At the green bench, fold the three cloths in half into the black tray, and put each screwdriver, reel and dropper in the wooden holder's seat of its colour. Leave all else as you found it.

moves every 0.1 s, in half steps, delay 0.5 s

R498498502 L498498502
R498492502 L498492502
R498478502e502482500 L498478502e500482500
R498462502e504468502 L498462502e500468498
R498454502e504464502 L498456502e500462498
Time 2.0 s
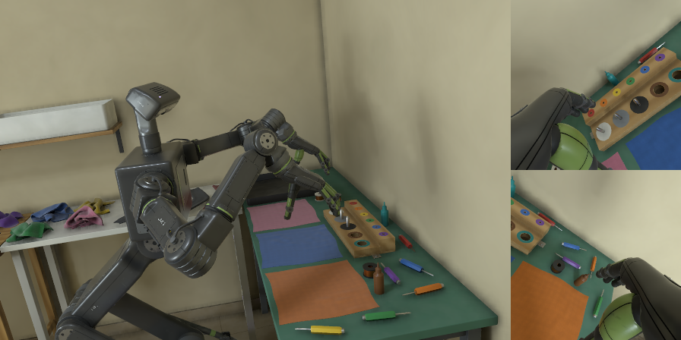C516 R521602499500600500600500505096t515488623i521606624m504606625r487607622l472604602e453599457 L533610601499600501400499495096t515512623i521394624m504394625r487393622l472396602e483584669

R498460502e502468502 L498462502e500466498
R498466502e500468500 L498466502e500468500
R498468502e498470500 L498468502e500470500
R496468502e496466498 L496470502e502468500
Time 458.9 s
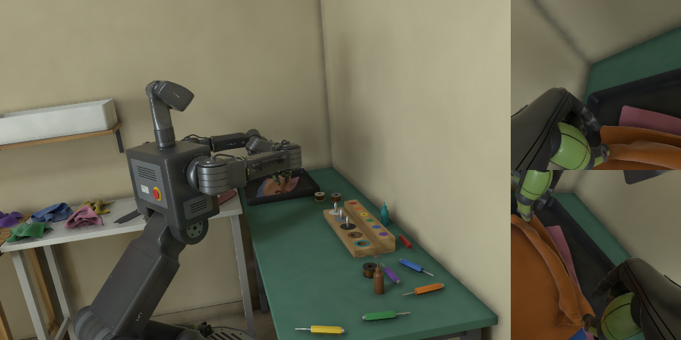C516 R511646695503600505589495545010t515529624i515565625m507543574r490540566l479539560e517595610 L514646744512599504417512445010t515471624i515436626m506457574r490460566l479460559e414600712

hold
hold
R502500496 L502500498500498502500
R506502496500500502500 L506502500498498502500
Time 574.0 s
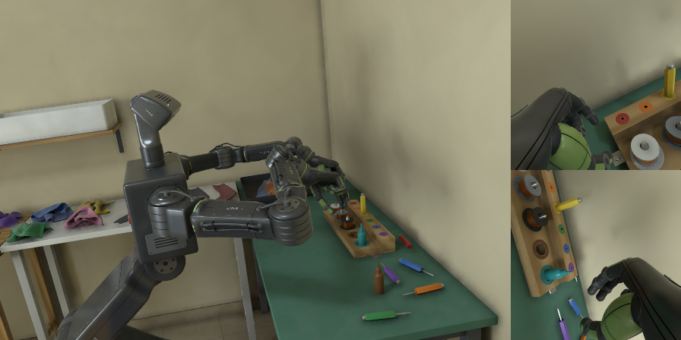C516 R544619539533587463584491553031t515523625i524570626m506570625r490540566l478539560e507595470 L558636635518592466402517495025t515481624i515425625m506457574r490460566l479461560e453605671

R498500452518530510500
R498502452518530510500
R500504452516532506500
R500506452514532502500
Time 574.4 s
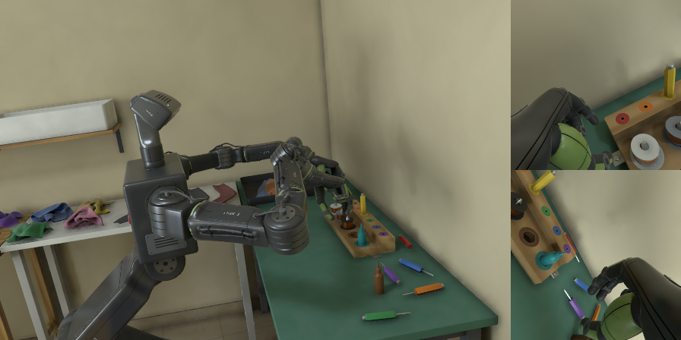C516 R544620531519593469594493534031t515523625i524570626m506570625r490540566l478539560e505596465 L558636634518592466402517495025t515481624i515425625m506457574r490460566l479461560e453605671

R502508452512532498500
R502510452512534496500e478502472
R502510452512536496500e478500472
R504510452510534494500
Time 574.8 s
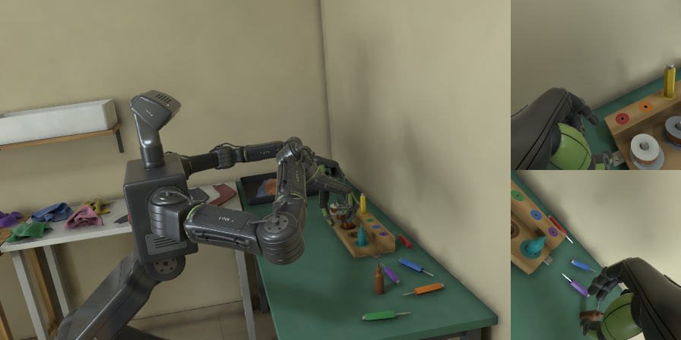C516 R543621521505598479599497510031t515523625i524570626m506570625r490540566l478539560e501598458 L558636634518592466402517495025t515481624i515425625m506457574r490460566l479461560e453605671

R504512452510534494500
R502510452510534494500
R502510452510534494500
R504512452510534494500
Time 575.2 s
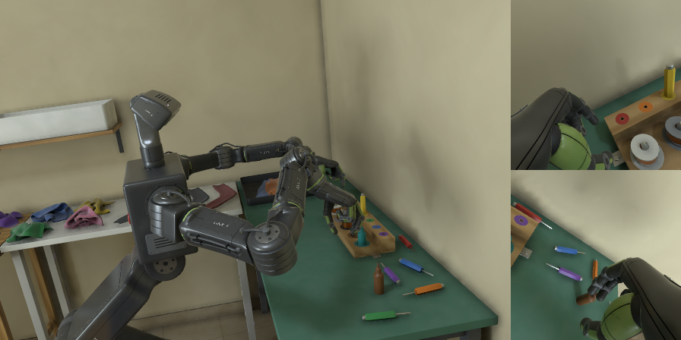C516 R543623510501599489599497485031t515523625i524570626m506570625r490540566l478539560e496600451 L558636634518592466402517495025t515481624i515425625m506457574r490460566l479461560e453605671

R504512452510536494500
R502512452512536494500
R502510452512534494500
R502512452510534496500
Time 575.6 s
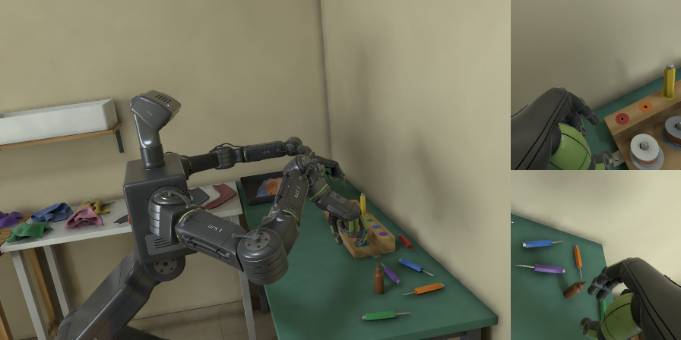C516 R544626500503600497591496459031t515523625i524570626m506570625r490540566l478539560e490601446 L558636634518592466402517495025t515481624i515425625m506457574r490460566l479461560e453605671

R502514456508536494500
R502518460508536494500
R504522466504534494500
R504528470502536494500
